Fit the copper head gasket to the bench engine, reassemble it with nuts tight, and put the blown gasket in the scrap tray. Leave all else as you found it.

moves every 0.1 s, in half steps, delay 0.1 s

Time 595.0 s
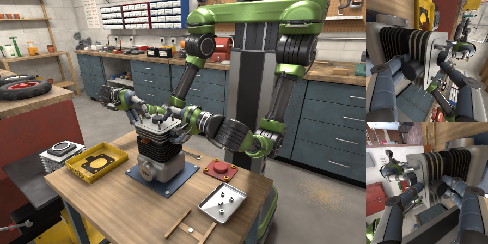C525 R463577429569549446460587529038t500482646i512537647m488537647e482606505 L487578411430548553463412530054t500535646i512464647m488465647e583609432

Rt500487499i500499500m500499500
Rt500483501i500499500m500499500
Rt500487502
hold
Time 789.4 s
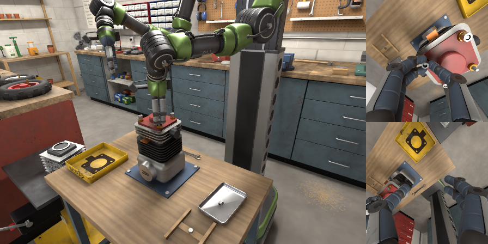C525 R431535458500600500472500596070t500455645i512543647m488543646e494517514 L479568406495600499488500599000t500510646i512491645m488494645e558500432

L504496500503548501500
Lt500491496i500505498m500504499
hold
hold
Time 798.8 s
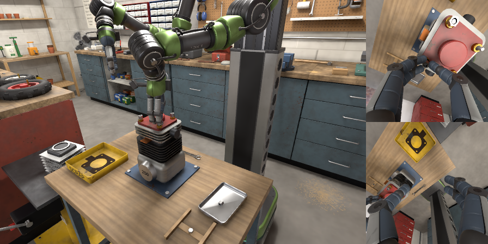C525 R431535458500600500472500596070t500455645i512543647m488543646e494517514 L479567406495600501518500598006t500512645i512490646m488488646e552495430

L499498503501374497500t500507500
L501498502502364499500m500498501
L500498500502362499500t500502500i500497501
L500498500502362499500
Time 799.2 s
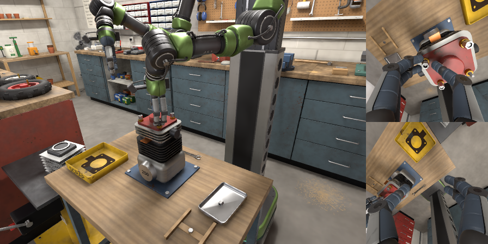C525 R431535458500600500472500596070t500455645i512543647m488543646e494517514 L478567405498600498457501590018t500518645i512484646m488482646e562504435

L499498498504360498500
L499498498504368500500
L500498500503404503500
hold
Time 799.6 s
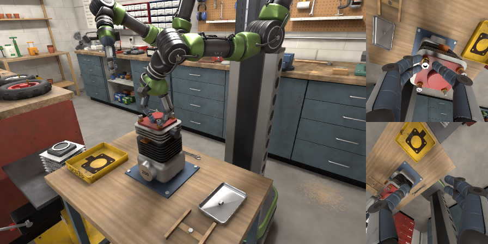C525 R431535458500600500472500596070t500455645i512543647m488543646e494517514 L478567405501600499406501534019t500519645i512483647m488483647e570511441

L501498502499480503500
hold
hold
hold
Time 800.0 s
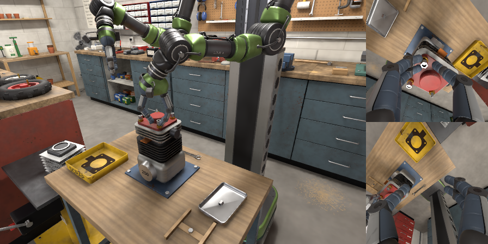C525 R431535458500600500472500596070t500455645i512543647m488543646e494517514 L477567405500600499401500511019t500519645i512483647m488483647e572512444

L506498500502458499500t500496500i500506500m500505500
L507498497502424499500
L506498498503424501500t500496500i500506500m500505500
L502496499501454502500t500496501i500506500m500506500
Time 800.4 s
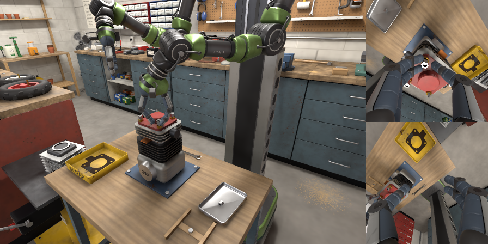C525 R431535458500600500472500596070t500455645i512543647m488543646e494517514 L478567405501600500400501494013t500516645i512486647m488486647e573513445

Lt500496501i500506500m500501500
L503498501500508500500t500495500i500503500
L503500501497550499500t500494499i500501499
L502500504497594499500t500497499i500504498m500502499
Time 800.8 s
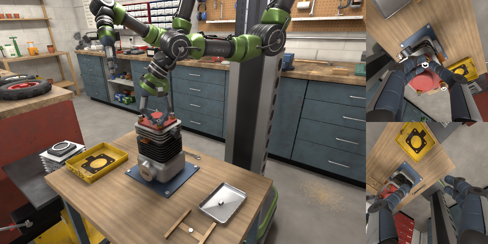C525 R431535458500600500472500596070t500455645i512543647m488543646e494517514 L478567405500600500403500475005t500511646i512490648m488488647e573513446

L502500506496628500500t500494497i500508497m500506498
L502498506498642501500t500490495i500511496m500509497
L504498505500646504500t500487494i500512495m500510496
L504496505500648504500
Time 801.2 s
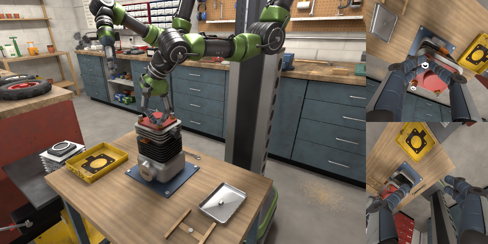C525 R431535458500600500472500596070t500455645i512543647m488543646e494517514 L478567405501600498406502534001t500510645i512492647m488491646e570511442

L506496504500648504500m500507497
L507496501500648504500
L506496500502648504500
L508496499502640504500
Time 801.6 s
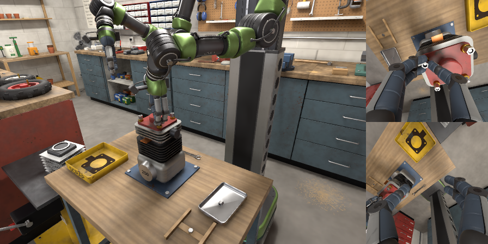C525 R431535458500600500472500596070t500455645i512543647m488543646e494517514 L479567406497600498461501592000t500509645i512492647m488492646e561503435

L506494500503602503500
hold
hold
Lt500492497i500508497m500504499
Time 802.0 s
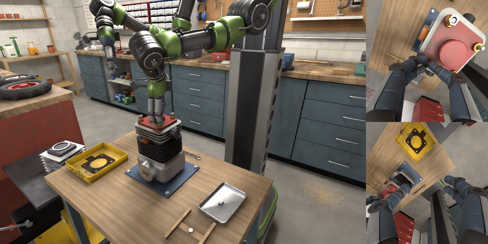C525 R431536458500600500472500596070t500455645i512543647m488543646e494517514 L479567406495600502524499597000t500509645i512492647m488492646e552494430

L502496499498502501500
hold
Lt500491496
hold
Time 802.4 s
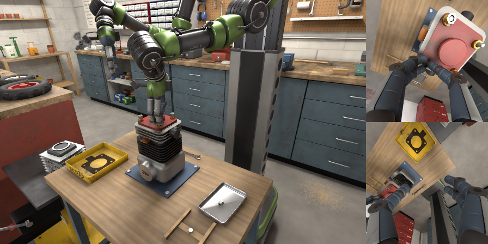C525 R431535458500600500472500596070t500455645i512543647m488543646e494517514 L479567406495600502526500597001t500510645i512492647m488491646e551493430

L502496499500498500500t500495498i500504498m500502499
L502498499500496500500t500500501i500499500m500500501
L502498499500486500500t500502500i500498500m500498500
L503498501500476500500t500502500i500497500m500497500
L501498502499448498500t500503499i500496500m500496500
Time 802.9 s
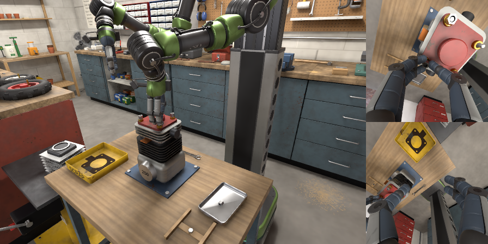C525 R431535458500600500472500596070t500455645i512543647m488543646e494517514 L479567406495600502524500597004t500511646i512491647m488491647e551493430

L502500504499414498500t500507499i500492500m500492500
L499500503499384498500m500491500
L501500502501368497500t500504500m500494500
L500498500502362499500m500499500
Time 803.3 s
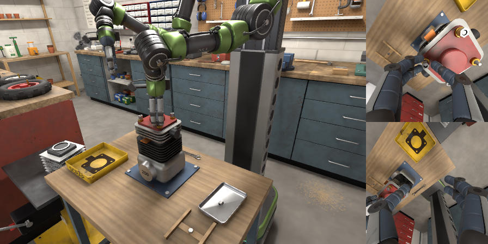C525 R431536458500600500472500596070t500455645i512543647m488543646e494517514 L478567406497600499484501599017t500518645i512484647m488483647e557500433

L500498500504362498500
L500498500502360499500
L499498498502360499500
L499496498503384501500
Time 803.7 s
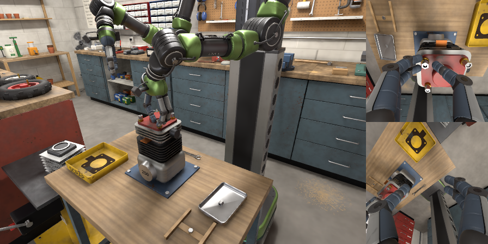C525 R431535458500600500472500596070t500455645i512543647m488543646e494517514 L478567405500600498420501560020t500519645i512482647m488482647e567508439

L500496500502426504500
hold
hold
hold
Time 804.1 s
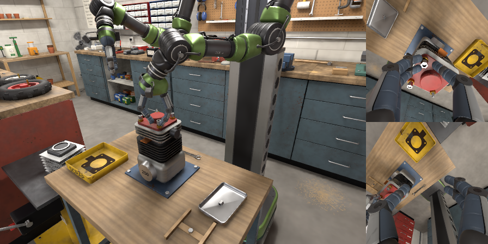C525 R431535458500600500472500596070t500455645i512543647m488543646e494517514 L477567405500600499401500512019t500519645i512482647m488482646e572512443

hold
L504500500502458499500t500496500i500506499m500504500
L506500498502424499500t500495500m500505500
L504500498503424501500t500495500i500506500m500505500
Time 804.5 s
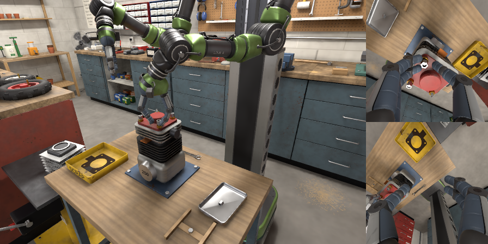C525 R431535458500600500472500596070t500455645i512543647m488543646e494517514 L478567405500600499400500508018t500518645i512483647m488483647e572512444

Lt500495500i500505500m500505500
L503498501t500495500i500505500m500505500
L503498501500508500500t500495500i500501500m500505500
L503498501497550499500t500495500m500506500
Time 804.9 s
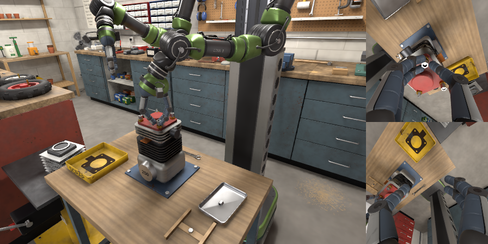C525 R431535458500600500472500596070t500455645i512543647m488543646e494517514 L478567405500600500403500475006t500512646i512489647m488489647e573513446

L502498504497594499500t500500499m500506500
L502500506496628500500t500497498i500504498m500503498
L502498506496642502500t500491496i500508497m500505497
L504498505500646504500t500486494i500511496m500507496
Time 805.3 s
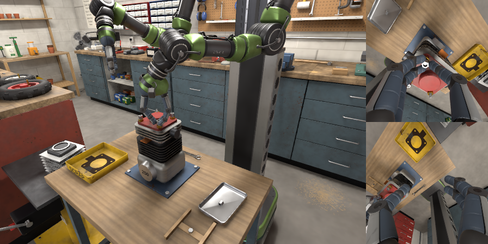C525 R431535458500600500472500596070t500455645i512543647m488543646e494517514 L478567405501600499401502514003t500511646i512489647m488492647e572512443

L504496505500648504500t500486494i500511496m500508496
L505496502502648504500
L507496501502648504500
L506496500502648504500
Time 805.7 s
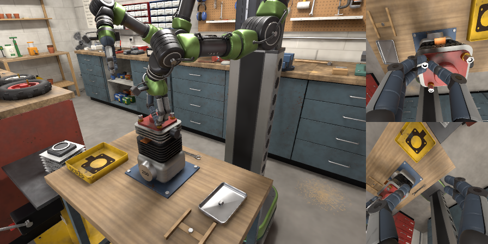C525 R431535458500600500472500596070t500455645i512543647m488543646e494517514 L478568406498600497443501582000t500509645i512491647m488492646e564506437

L507496497502640504500
L506494498503602503500
L504494498503558501500
hold
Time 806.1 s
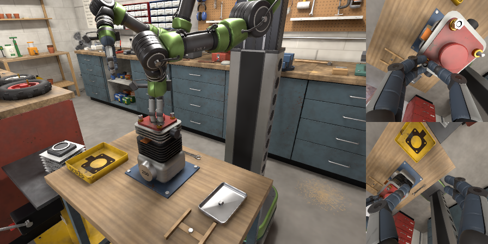C525 R431535458500600500472500596070t500455645i512543647m488543646e494517514 L479568406495600501516500599000t500509645i512491647m488493646e553495431

hold
hold
hold
L502496499497496499500t500494497i500505498m500504498
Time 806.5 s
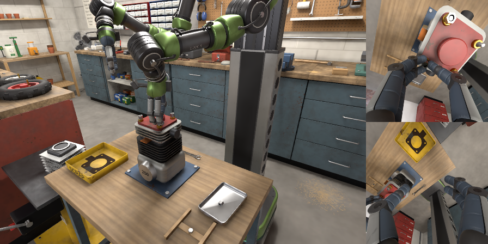C525 R431535458500600500472500596070t500455645i512543647m488543646e494517514 L479568406495600502526499597000t500509645i512491647m488492646e551493430

L502496499498492501500t500501500i500501500m500501500
L500496500500482500500t500501500i500499500m500499500
L500496500500466500500t500502500i500497500m500497500
L498498501499432498500t500503500i500496500m500496500
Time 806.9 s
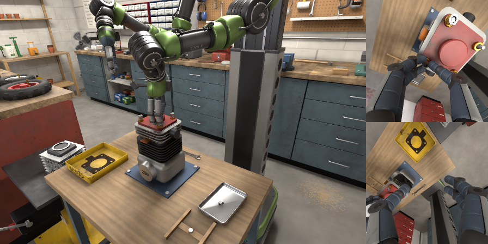C525 R431535458500600500472500596070t500455645i512543647m488543646e494517514 L479567406495600501521500598003t500511646i512490647m488491646e552494430

L499498503498398496500t500507500i500493500m500492500
L499500503500374496500t500507500m500492500
L501498502501364497500t500505500m500493500
L500498500502360499500t500501500m500498500
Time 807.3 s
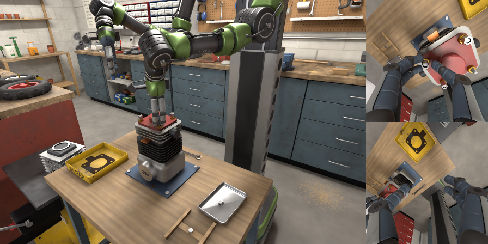C525 R431536458500600500472500596070t500455645i512543647m488543646e494517514 L478567406498600498467501594018t500518646i512484647m488483646e558501433

L502498499502360499500
L502498499503360501500
L499498498503368501500
L498498501503404503500
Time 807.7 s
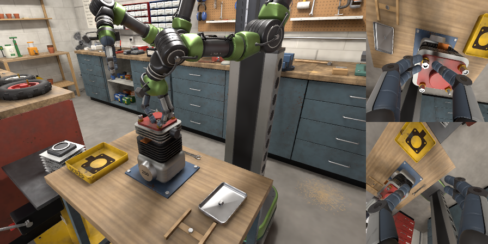C525 R431535458500600500472500596070t500455645i512543647m488543646e494517514 L478567405501600498410501543019t500518646i512483647m488482646e568509440

L498498501501446502500
hold
hold
hold
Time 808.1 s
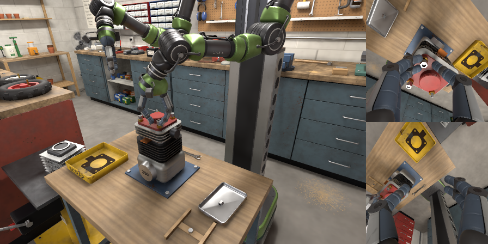C525 R431535458500600500472500596070t500455645i512543647m488543646e494517514 L477567405500600499401500511019t500518646i512483647m488482646e572512443

L504498500
hold
hold
L504498500
hold
L504498500
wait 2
L506500500502458499500t500495500i500506500m500504500
L506500498503424501500
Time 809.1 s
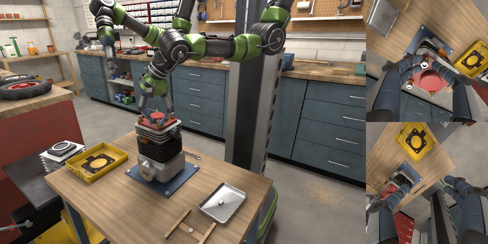C525 R431535458500600500472500596070t500455645i512543647m488543646e494517514 L478567405500600499401501511019t500518646i512483647m488482646e572512444

L504498498501424502500t500495500i500506500m500504500
L502496499t500495500i500506500m500505500
Lt500495500i500506500
L503498501500508500500t500495500i500503499m500505500
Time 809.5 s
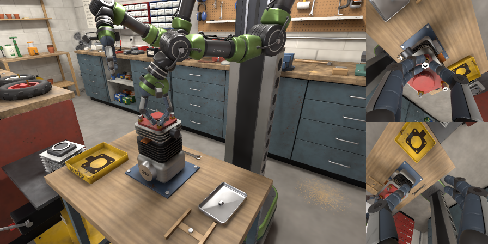C525 R431535458500600500472500596070t500455645i512543647m488543646e494517514 L478567405500600500403500477007t500512646i512489647m488487647e573513446

L503500501500550500500t500500499i500501499m500505500
L503500503497594499500t500500499m500505500
L502500506498626501500m500506499
L502498506497642503500t500495499i500503499m500502499
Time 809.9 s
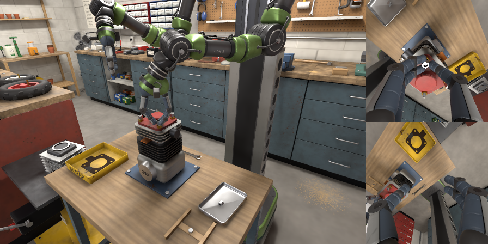C525 R431535458500600500472500596070t500455645i512543647m488543646e494517514 L478567405501600500400501496004t500512646i512490647m488491647e573513445

L502498506500646504500t500490496i500507497m500504497
L504496505500648504500t500486494i500510496m500507496
L506496504500648504500t500486493i500511495m500508496
L507496501500648504500t500487494m500507497
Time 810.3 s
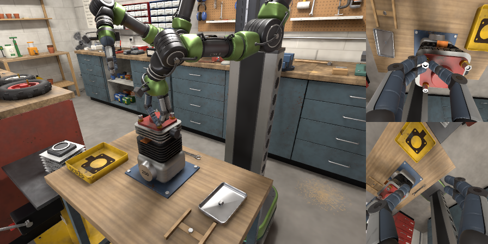C525 R431535458500600500472500596070t500455645i512543647m488543646e494517514 L478568406499600498427501569001t500510645i512491647m488493646e567508438

L508496499500648504500
L508494499502640504500t500488495
L506494500503602503500
hold
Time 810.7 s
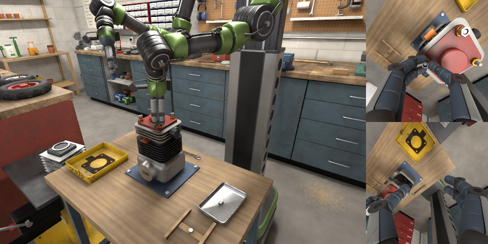C525 R431535458500600500472500596070t500455645i512543647m488543646e494517514 L479568406495600499501501600000t500509645i512491646m488493646e556498432

L504494500500522500500
Lt500492497i500508497m500504499
L503494501
hold
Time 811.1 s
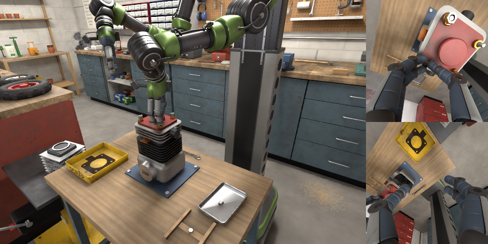C525 R431536458500600500472500596070t500455645i512543647m488543646e494517514 L479568406495600502526500597001t500510645i512491647m488493646e551494430

hold
hold
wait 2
L500494500
hold
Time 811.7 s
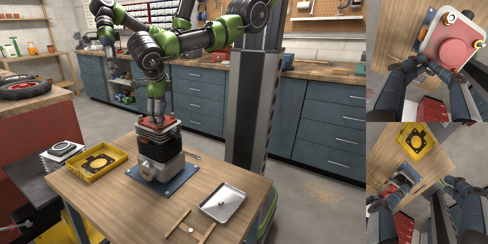C525 R431535458500600500472500596070t500455645i512543647m488543646e494517514 L479568406496600501526500597001t500510645i512491647m488492646e551493430

hold
Lt500490495i500509496m500506497
Lt500489495i500510496
Lt500488494i500511495m500507497
hold
L500494500501498502500t500494498i500505498m500504499
L500494500501496502500t500501500i500499500m500500501
L500496500500488500500t500502500i500498500m500499500
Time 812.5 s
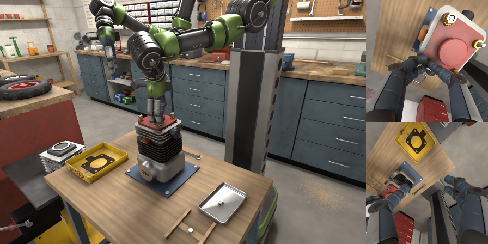C525 R431535458500600500472500596070t500455645i512543647m488543646e494517514 L479568406496600501526500597001t500510645i512491647m488493646e551493430

L500496500500476500500t500502500i500497500m500497500
L501498502499448498500t500503500i500496500m500496499
L499498503499414498500t500507500i500493500m500492500
L500500504499384498500m500492500
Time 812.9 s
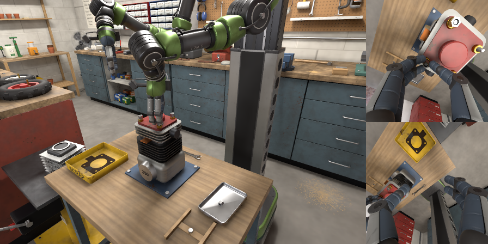C525 R431535458500600500472500596070t500455645i512543647m488543646e494517514 L479567405496600501514500599007t500513646i512488647m488489647e552495430

L499500503501368497500m500492500
L501498502502362499500t500501500m500497500
L502498499502360499500m500500499
L502498499502360499500m500501500
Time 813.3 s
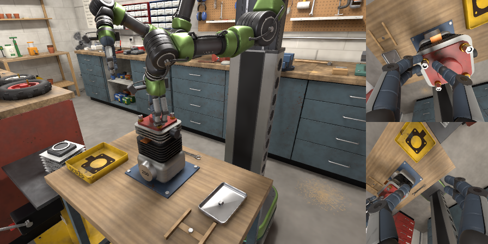C525 R431535458500600500472500596070t500455645i512543647m488543646e494517514 L478567405498600498449501586020t500519646i512483647m488481647e563504435

L501498497504360498500m500501500
L499498498503384501500
L498498501502426504500
hold
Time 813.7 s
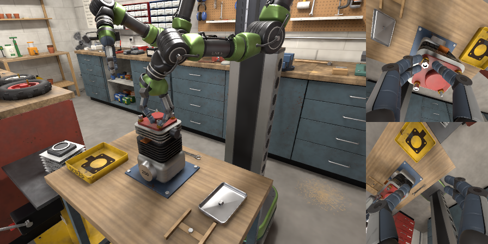C525 R431535458500600500472500596070t500455645i512543647m488543646e494517514 L478567405501600499403501526019t500519646i512483647m488482646e571511442

hold
hold
L504498500
L504498500500494500500t500495500i500505500m500504500
L506498498502458499500t500494500
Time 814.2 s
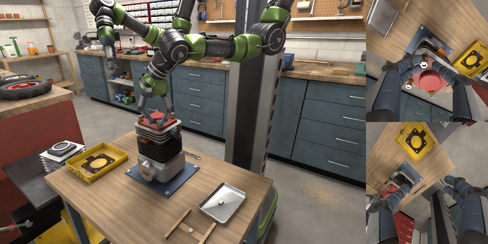C525 R431535458500600500472500596070t500455645i512543647m488543646e494517514 L477567405500600499401500511019t500519646i512483647m488482646e572512444

L506500498502424499500t500494500i500506500m500505500
L504498498503428501500t500494500i500506500m500505500
Lt500494500i500506500m500505500
Lt500494500i500503500m500499500
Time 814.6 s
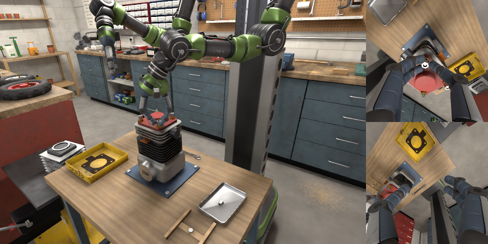C525 R431535458500600500472500596070t500455645i512543647m488543646e494517514 L478567405501600500402501482007t500512646i512489647m488487647e573513446

L503498501500508500500t500497498i500503498m500502499
L503500503497550499500t500493496i500508496m500506497
L503500503497594499500t500489494i500511495m500510496
L502498506496628502500t500488494i500511495
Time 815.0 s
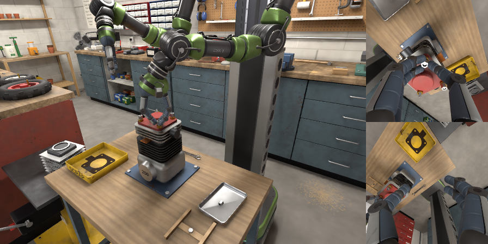C525 R431536458500600500472500596070t500455645i512543647m488543646e494517514 L478567405500600500402500482003t500509646i512490647m488489646e573513446

L502496506497642503500t500488494
L504496505499648503500m500506498
L506496504500648504500
L505496502500648504500i500510496
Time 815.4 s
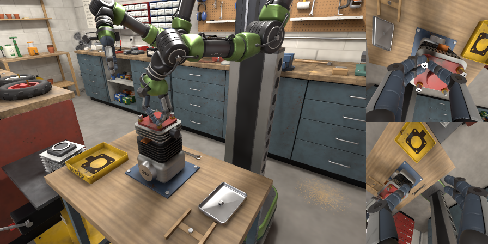C525 R431535458500600500472500596070t500455645i512543647m488543646e494517514 L478568406500600498415501552000t500508645i512491646m488491645e569510440

L507496501500648504500
L506496500502648504500
L507496497502642504500
L506494498503602503500
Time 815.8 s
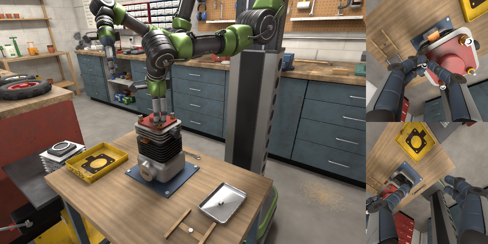C525 R431535458500600500472500596070t500455645i512543647m488543646e494517514 L479568406496600498481501598000t500508645i512491646m488491645e558501433

L504494498503558501500
hold
hold
hold
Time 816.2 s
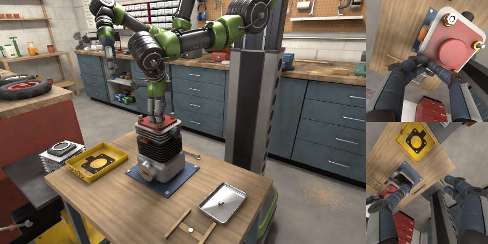C525 R431536458500600500472500596070t500455645i512543647m488543646e494517514 L479568406495600502525499597000t500509645i512492646m488491645e551493430

hold
L502496499500496500500t500494497i500505498m500503499
L501496497500492500500t500501500i500501500m500501500
L502496499500482500500t500502500i500499500m500499500
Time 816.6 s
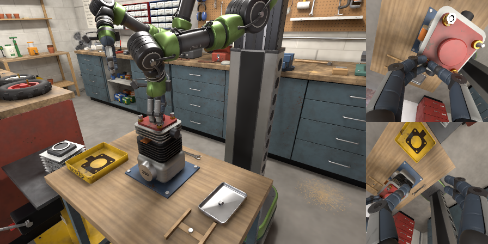C525 R431535458500600500472500596070t500455645i512543647m488543646e494517514 L479567406495600502525499597001t500509645i512491646m488491646e551493430

L500498500497466499500t500502500i500497500m500497500
L499498503497432499500t500502500i500496500m500495500
L499498503499398498500t500506500i500493500m500492500
L499498503501374497500t500507500i500494500m500492501
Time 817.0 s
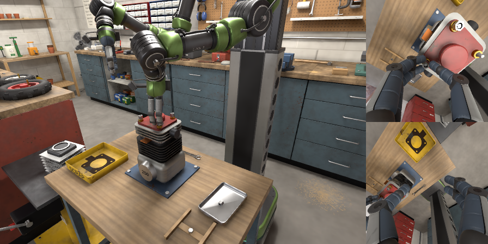C525 R431535458500600500472500596070t500455645i512543647m488543646e494517514 L478567406496600500502500600008t500513645i512488647m488487646e553496431

L501498502503364497500t500505500
L500498500504362498500t500502500m500499501
L500498500502360499500i500499500m500501500
L499498498502360499500i500499500
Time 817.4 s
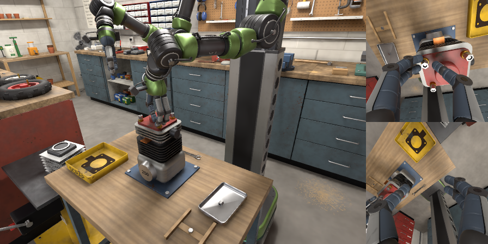C525 R431535458500600500472500596070t500455645i512543647m488543646e494517514 L478567405499600498433501574019t500519645i512483647m488481647e564505436

L499498498503368501500
L500498500503404501500
L500498500
L503498501501480502500
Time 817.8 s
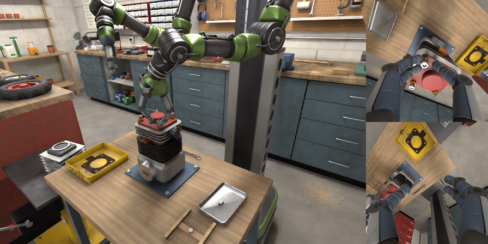C525 R431535458500600500472500596070t500455645i512543647m488543646e494517514 L478567405501600499401501516019t500519645i512483647m488482646e571511443

hold
hold
hold
L506500500500458500500t500495500i500505500m500505500
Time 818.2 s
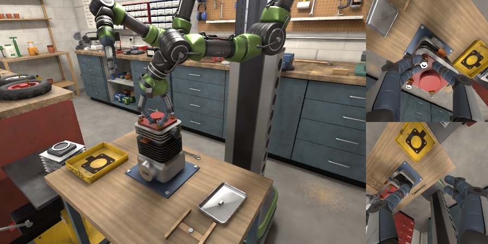C525 R431535458500600500472500596070t500455645i512543647m488543646e494517514 L477567405500600500401500511019t500519645i512483647m488482646e572512443

L506502500500424500500
L506500498501424502500t500495500i500505500m500505500
L502498499499454503500t500495500i500505500m500505500
Lt500495500i500505500m500505500
